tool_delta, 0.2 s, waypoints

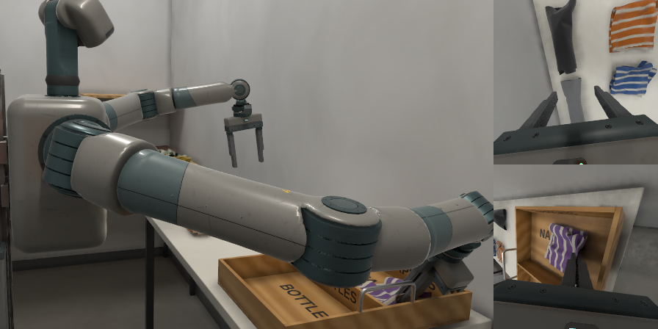R 340 413 922, -23 82 52, 33 57 -75, 3. L 14 255 1679, 15 99 7, -90 17 -39, 93. Base. Camera 445, 1 16 99, 100 -4 0

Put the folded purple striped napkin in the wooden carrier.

R500495500500500500513 L500500500 B500500500
